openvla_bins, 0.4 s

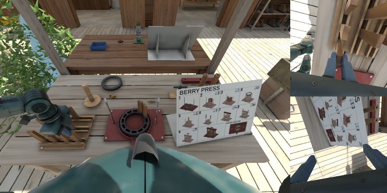R 459 -16 329, -1 36 93, -7 -93 36, 110. L -333 154 525, 0 66 75, -1 -75 66, 13. Base. Head 0 49. Camera 629, 0 -66 -75

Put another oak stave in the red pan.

128 128 128 128 128 128 255 128 125 125 128 128 128 0 128 128 128 128 128
